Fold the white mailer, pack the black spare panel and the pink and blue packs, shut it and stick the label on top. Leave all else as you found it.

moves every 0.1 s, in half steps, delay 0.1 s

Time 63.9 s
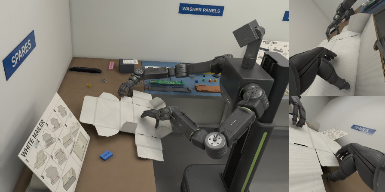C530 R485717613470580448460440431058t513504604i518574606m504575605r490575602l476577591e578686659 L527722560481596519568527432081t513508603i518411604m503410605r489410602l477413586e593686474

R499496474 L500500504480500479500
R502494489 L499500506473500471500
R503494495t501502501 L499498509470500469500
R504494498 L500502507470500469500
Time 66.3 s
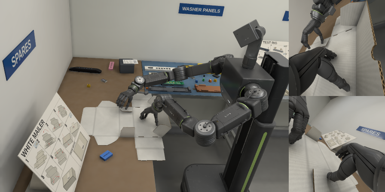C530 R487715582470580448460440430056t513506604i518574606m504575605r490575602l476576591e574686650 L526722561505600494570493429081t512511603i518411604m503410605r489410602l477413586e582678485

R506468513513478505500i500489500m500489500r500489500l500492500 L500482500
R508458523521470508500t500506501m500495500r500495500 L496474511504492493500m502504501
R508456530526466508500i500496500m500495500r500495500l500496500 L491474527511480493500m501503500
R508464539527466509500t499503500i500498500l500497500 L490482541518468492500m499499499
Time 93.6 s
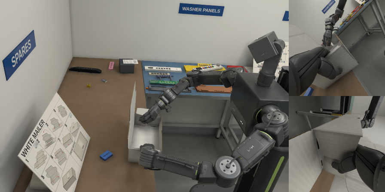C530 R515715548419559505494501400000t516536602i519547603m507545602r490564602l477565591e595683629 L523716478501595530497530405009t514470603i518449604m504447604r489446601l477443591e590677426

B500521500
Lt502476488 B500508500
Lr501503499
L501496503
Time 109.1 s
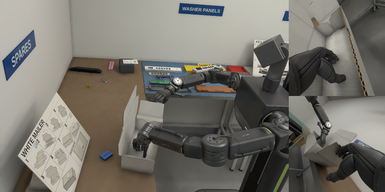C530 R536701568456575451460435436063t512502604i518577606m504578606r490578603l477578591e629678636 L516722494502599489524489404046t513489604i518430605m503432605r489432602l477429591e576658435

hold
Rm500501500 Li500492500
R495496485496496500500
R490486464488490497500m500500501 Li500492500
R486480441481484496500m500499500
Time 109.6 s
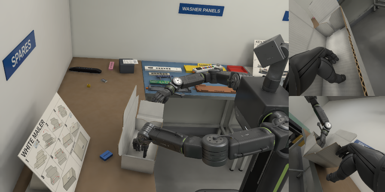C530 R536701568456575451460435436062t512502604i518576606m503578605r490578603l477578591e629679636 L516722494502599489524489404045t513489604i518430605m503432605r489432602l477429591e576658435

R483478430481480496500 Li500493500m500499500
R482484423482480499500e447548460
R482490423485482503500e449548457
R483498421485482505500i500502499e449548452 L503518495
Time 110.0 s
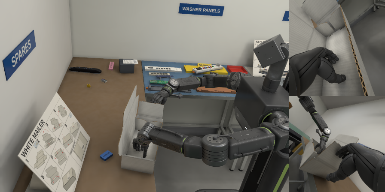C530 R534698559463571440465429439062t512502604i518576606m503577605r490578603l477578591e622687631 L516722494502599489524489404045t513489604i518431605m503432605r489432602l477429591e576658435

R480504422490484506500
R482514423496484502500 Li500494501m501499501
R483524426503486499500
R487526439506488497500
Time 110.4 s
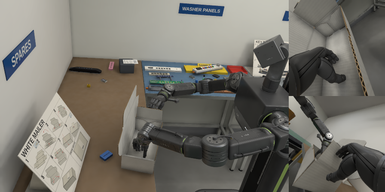C530 R530698544468565431473424441062t512502604i518577605m503577605r490578603l477578591e613694623 L516722494502599489524489404046t513489604i518430605m503432605r489432602l477429591e576658435

R492518461 Li500495500
hold
Ri501501501 Li499495500m500499500
hold
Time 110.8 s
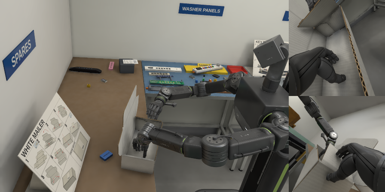C530 R529701537473567431475426438062t512502604i517577605m503577605r490578603l477578591e608696618 L516722494502599489524489404045t513489604i518431605m504432605r489432602l477429591e576658435

R499502497 Li499496501
R499502497503500499500t500503500i500498500m500497500r500498500l500498501
R499508495511498497500t500505500i500496500m500495500r500496500l500495501
R498514492520496493500m500495500
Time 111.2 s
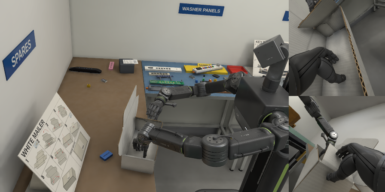C530 R529701537473567431475426437061t512503604i518577605m503575605r490577603l477577591e608696618 L516721494502599489524489404045t513489604i517431606m504432605r489432602l477429591e576658435

R498520492529494489500t500505500i500495500m500495500r500496500l500495500 Li500496500
R495522493532494488500t500499500i500496500m500495500r500496500l500495500 Li500497500
R494522494534492489500i500496500r500496500l500495500 Lm500501500
R494520494534492489500i500495500m500495500r500496500l500495500
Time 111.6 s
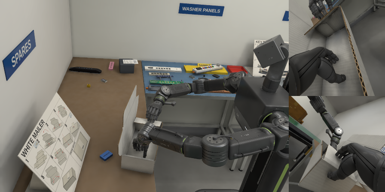C530 R528705536479578441474438426054t512507604i518573605m503573605r490571603l477569592e604691620 L516722494502599489524489404045t513489604i517431605m504432605r489432602l477429591e576658435

R495518497534492489500i500495500m500495500r500495500l500495500
R495518497534492489500i500495500m501500500r500495500l500495500 Li500498501
R495520497534492489500i500495500m500501500r500495500l500495500 Lm499500500
R496520495534492489500t501506500i500498500m500499500r500498500l500502500e463470484
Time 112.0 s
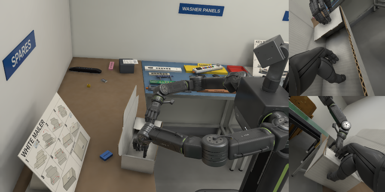C530 R528708536486588454474452416052t512505604i518569605m503570605r490567603l477564592e598686619 L516722494502599489524489404045t513489604i517431605m504432605r489432602l477429591e576658435

R498520496533492491500t501509500i500497500m500497500
R497522498533492491500r500499500
R497524498529492494500t500507500i500496500m500495500l500498500 Lm501500500
R497526498526492494500t500506499i500495499m500495499r500499500l500496500 Li500498500
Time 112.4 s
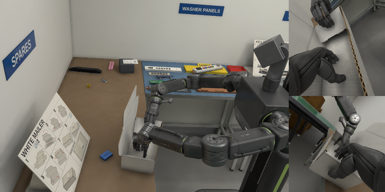C530 R528711537493596473477472407042t513513605i518566605m504568605r490565602l477566592e592681616 L516721494502599489524489404045t513489604i517431605m503432605r489432602l477429591e576658435

R498526499524494495500t500506499i500495499m500495499r500499500l500495500
R500524500522496494500t500505499i500495500m500496500l500496500 Li500499500
R500524500521498496500m500497500r500499500l500497500 Li500499501
R500522500518498497500t500504500i500496500m500497500r500499500l500497500
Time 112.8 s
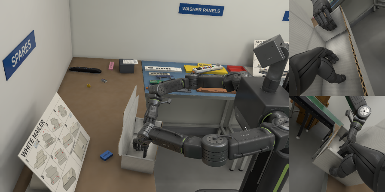C530 R527715537496599485479484404031t513519604i518561605m504563604r490564602l477561592e588680613 L516722494503599489524489404045t513489604i518431605m504432605r489432602l477429591e576658435

R501522503514500496500t500506499i500495499m500496500l500497500 Li500499501
R500518504t500507499i500494499m500496500r500498500 Lm499500500
R501514505503500499500t500507499i500494500m500496500l500498500
Rt500507499i500493500m500496500l500498500 Li500500501
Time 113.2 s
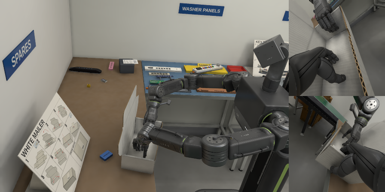C530 R527718538498600493479493403022t513524603i518558604m504559605r490562602l477557592e587679611 L516722494502599489525489404045t513489604i518431605m503432605r489432602l477429591e576658435

R501510505t500508498i499492498m500495499r500498500l500499500
Rt501508498i499491498
R501512505t501509498i499490498m500494499r500498500l500498500 Li500501501m501500500
Rt501510497m500494498r500498499 Li500502500
Rt501511497i500489497r500497499
Rt501512496i500488497m500493498
Rt501513496i500487497r500498500 Li500503501
Rt502514495l501497499
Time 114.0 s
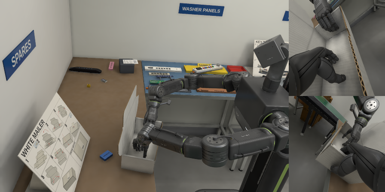C530 R528718538498600493479493402021t513525603i518558605m503559605r490560602l477557592e587679612 L516722494502599489525489404046t513489604i518430605m504432605r489432602l477429591e576658435

R494510510497494498500t502515495i500486496m501492498 L505516499494494499500
R483506518488482497500t502516495r500497499 L514514504494482499500i500503500
R472502525480472498500t501517494i499485495m500491497l500498500 L521512508495472497500i500503500
R463498532475466499500t500517494i499483495 L527510513495466497500i501503500
R458496533472464500500e477504464 L529506514495464497500
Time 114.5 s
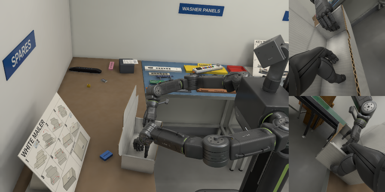C530 R526718539500599488488488402020t516527603i519559605m504559605r490559602l478556591e586680610 L517722495503599489532489406045t513489604i516431605m504432605r489432602l477429591e577656433

R459492532469464501500t499520492i499480493m500488496r500498500l499498500e467492458 L530504515495462497500i502504500
R465490524474470501500t498519492i498479493r500498500l500498500e467484460 L526504510497470498500i502504501
Rt498519492m501490497r500498500l500498500e478488474 L519504507i502503501
R493488505492492502500t499520491i499483494r500497500l500498500 L513504501498492499500
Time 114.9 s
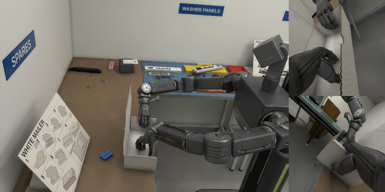C530 R520718544505596473507472404008t515531602i518552604m503552603r490556601l477554592e582680605 L521721498506599489551487415045t513489604i517432605m504432605r489432602l477429591e577651431

Rt500522490i500486495m500495499
Rt500523489m500497500r500498500l500498500 Li501503500
Rt500524489r500498500
B500499500
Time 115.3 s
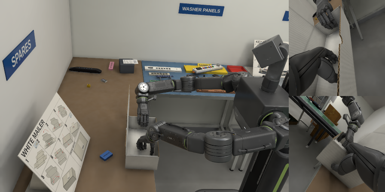C530 R519717545505596471511471405005t514530603i516548604m504548603r490554601l477553592e581679603 L522721498506599490554488417045t513489604i518432606m504432605r489432602l477429591e578649431

Rr500498500l501498500 B501491500
Li501503499 B504477499
Rt499523488r500498500 B506461499
B507450498
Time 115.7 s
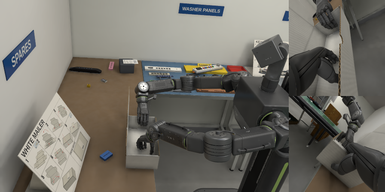C530 R518717546505596472511472405005t514531603i516548604m504548604r490552601l477552592e580679607 L522721499507599490554488417044t513489604i518433606m504432605r489432602l477429591e577649434

Rr500498499l501498499 B508446498
Li499500500 B508449498
Lm499500501 B506460498
Lm499500501 B503475499
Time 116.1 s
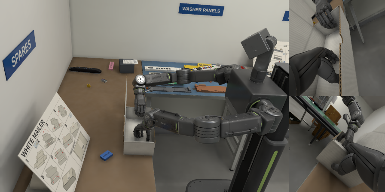C530 R513717571505596471511471405005t514531603i516548604m504548604r490549601l477551591e576679628 L517721524507599489553487416044t513489604i519434605m504432605r489432602l477429591e572649456

Rl500500501 Li499499501 B503490499
B508494499
Li499498501 B518490498
Rt499524489l501497499 B529482497
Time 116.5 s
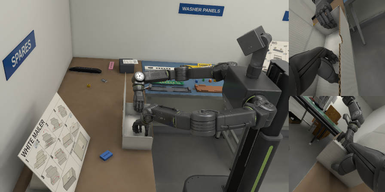C530 R512717577505596471510471405005t514530603i516548604m504548604r490549600l477552592e574679635 L515721531506599489553487416044t513489604i518434605m503432605r489432602l477429591e569649463

B539475495
Li499498500 B546470494
Lm501500500 B551466494
Li499497500 B553465494
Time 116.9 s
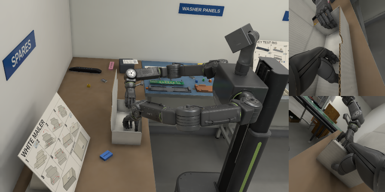C530 R497717587505596471509471405005t514531603i516548604m504548604r490549600l477551591e560679644 L499721541507599489552488415044t513489604i518434606m503432605r489432602l477429591e553650473

Rt499524488l499500500 Li499496500 B553465494
B550467494
Li500496500 B545470494
B538475495
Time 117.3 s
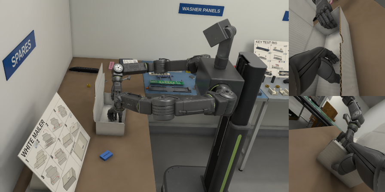C530 R475717604504596471508471405005t513531603i516548604m504548604r490549600l476552591e540679659 L477721557507599489551487415044t513489604i517433605m504432605r489432602l477429591e530649487

Rt499523488l502498500 B529481496
Lm499499500 B519488498
hold
Li500496500
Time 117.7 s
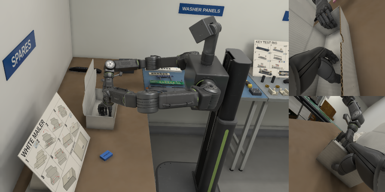C530 R462717614504596471507471405005t513530603i516548604m504548604r490549600l477552591e528679669 L464721567506599489550487414044t513489604i517432605m504432605r489432602l477429591e516649496

hold
hold
hold
Li500499501
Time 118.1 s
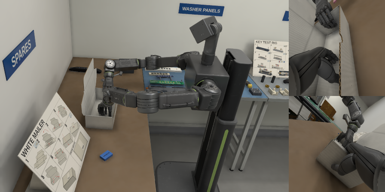C530 R463716613503596471506471405005t513530603i516547604m504547603r490549600l477551591e528679668 L464721566506599489550488414046t513489604i517430605m503432605r489432602l477429591e516649496

Li500499501
hold
Rt498524489i501489496l500499500
hold
Li501499500
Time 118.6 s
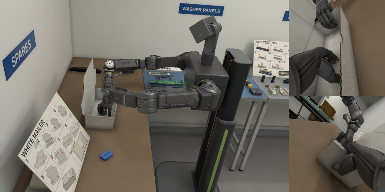C530 R463717613504596471506471405005t513530603i517547604m504547603r490549600l477551592e527679668 L464721567506599489550488414045t513489604i517431605m503432605r489432602l477429591e516649496

Rt498524488i500490496l501498500
hold
R502500497507502500500 L503500499500500500500
R502502497522506499500i498491496e492476502 L503506499
R501502494535510499500 L503510499
R504504493539512500500t499525488i498488496m500495499l500498499 L504514498
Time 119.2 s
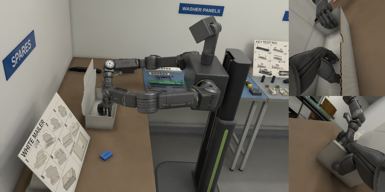C530 R462717613504596474506473404004t513530603i519547604m504547604r490549600l477550592e527678668 L464721567506599489550488414045t513489604i518432605m503432605r489432602l477429591e516650496

R504504493535512499500i499486494m500494498 L504516498
hold
Li500496501m501499501
hold
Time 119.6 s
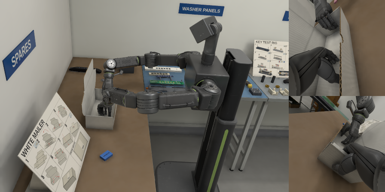C530 R463718613503600494499494400004t511531603i516547604m504548604r490549600l477549591e526673669 L464722567505599491550489414044t513489604i518434605m503433605r489432602l477429591e516650496

R500504500502500501500
Li501495501
Li501494501m500498501
R500506500t501523490i501487495l500500501
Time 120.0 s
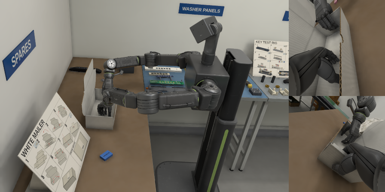C530 R463718613503600496498496400004t511531603i516547604m504548604r490549600l477549591e525673669 L464722567505599491550490414043t513489604i518434605m504433605r489432602l477429591e516651496

R500520500494498503500t501520492i501489496m500496499 Li500493501m500497501
R502536501487498506500t501518493i501490497e510520506
R502548501487498506500t500517493i500492497r500501501l500499500
R502554501t503517493i500491496l500498499 Li501493500m500498500
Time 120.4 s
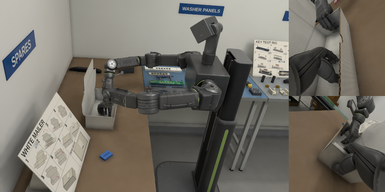C530 R463718613500600492499492400004t512531603i518547605m503548604r490549600l477549592e526674669 L464722567505599491550490414044t513489604i517433606m503432606r489432602l477429591e516651496

Rt503516494i499491497
Rt503515495i499491497r500499500
Rt503514496l501499500 Li502494500
Ri500491497
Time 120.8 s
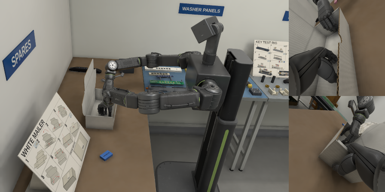C530 R463720613498599490500490401004t512531602i517547605m503548604r490550601l476549591e527675670 L464722567505599491550490414045t513489604i517432605m503431605r489432602l477429591e516651496

hold
Li503493500
R500528500t501507499i499496499m500498500l500499500 Lm500500501
R501508498t499500500i499500500m500499500l499500500
R500480500t500499500i500501500m500501500r500501500l500501500
R500444500499500497500t500499500i500502500m500502500r500502500l500502500 Li501496501
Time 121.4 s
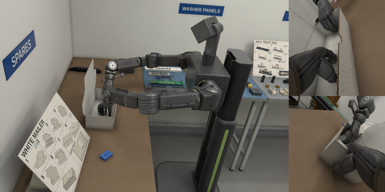C530 R463720613499599490500490400005t511530603i517548605m503548604r490550601l477549592e527675670 L464722567505599491550490414046t513489604i518430605m504432605r489432602l477429591e516651496

R500412500t500499500i500502500m500503500r500503500l500503500e496460511
R503388499t500498500i500503500m500503500r500504500l500504500e492440514 Li499498501
R502402513t501490500i500511500m500510500r500509500l500511500e496430519 Li499499501
R501434538t501483501i500516500m500513500r500515501l500512501e503444523 Li499500500
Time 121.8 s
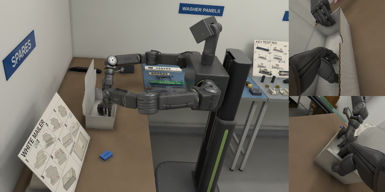C530 R463709613500599490499490401011t511528603i517550605m503551604r490552601l477553592e527670672 L463722567505600492550490414046t513489604i519428605m503432605r489432602l477429591e516651496

R500468548i500515500m500514500r500513501l500513500e509464521 Li499501500
Rm500509501l500509499 Li499502500
Rt500497501r500503500l500506499 Li499503501m500498500
Li498503501
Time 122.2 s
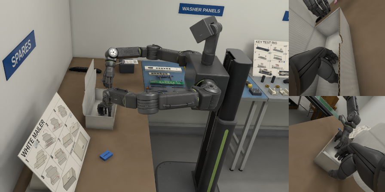C530 R463701619500599490499490401040t512513604i517566605m503565605r489566602l477566592e528662676 L464722567505600492550490414046t513489604i519428605m503432605r489432602l477429591e516651496

Rm500501500r500501500 Li499504501
Li499504500m500499500
Lm500501500
Li499505500
R501500498
Li499505500
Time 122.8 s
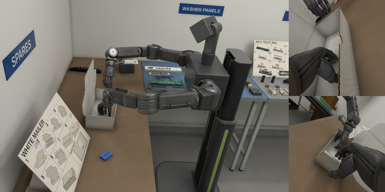C530 R463700620500599490499490401045t512511605i517568605m503568605r489568602l477570592e528662676 L464722568505600492550490414046t513489604i518430605m503431605r489432602l477429591e516651496

Li499506500
Lm500501500
Li499507500
Lm501501500
hold
R501502498 Li499508501
R501510498502500501500
R502520497504500500500
R500526496 Li499508500m499499500
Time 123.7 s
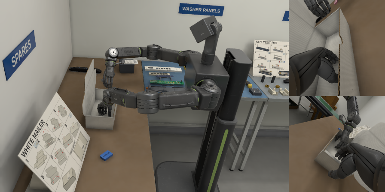C530 R463701620500599490499490401045t512511605i517568605m503568605r489568602l477570592e528662676 L464722568505600492550490414045t513489604i517430606m504432605r489432602l477429591e516651496

R500526496 Li499509499
R499526497
R500530500
Rm500501502
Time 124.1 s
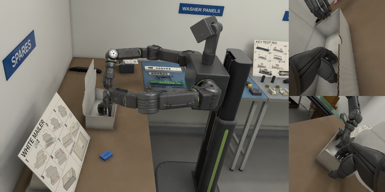C530 R463703619499599490500490400044t512511605i517568605m503568603r489568602l477570592e528663676 L464722567505600492550490414045t513489604i517431605m503432605r489432602l477429591e516651496

Rm500501503 Li500508500
R499526502 Li501508500
Ri501500501m500501504
hold
Rm500501505
R499506502506504497500
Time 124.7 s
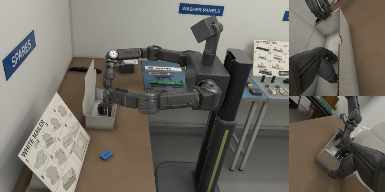C530 R463704619499599489500489401044t512511605i518568605m503568603r489568602l477570592e528664675 L464722567505600491550490414045t513489604i517432605m503431605r489432602l477429591e516651497

R498472503509514496500m500502505 L501516494
R495442509507526495500m500502505
R490422517503536495500
R488416525498542496500m500499499 Li500505500
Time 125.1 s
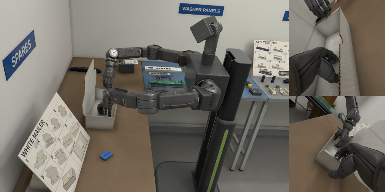C530 R462700620500600491493491401045t512511605i518568606m504570608r489568602l477570592e529662677 L463722568505600492550490414043t513489604i518434605m503432605r489432602l477429591e516651497

R485424530496544495500m500499497e520466525 Li499504500
R482434531494544494500m500499497e519468523 Lm501500501
R479442529492544493500i499500499e515472518 L505516491i499504500m501500501
R474450524491544492500e509474512
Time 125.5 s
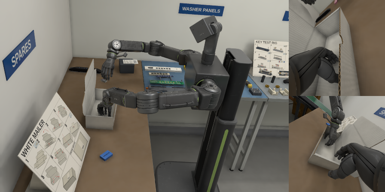C530 R460687625500599489469490405045t512511605i518568606m504568606r489568602l477570592e532656681 L463722568505599491550490414044t513489604i518434605m503432605r489432602l477429591e516650497

R472456521492544491500e506480506 Li499503500
R469462517492544491500
R467468513493544489500
R466472511491544488500
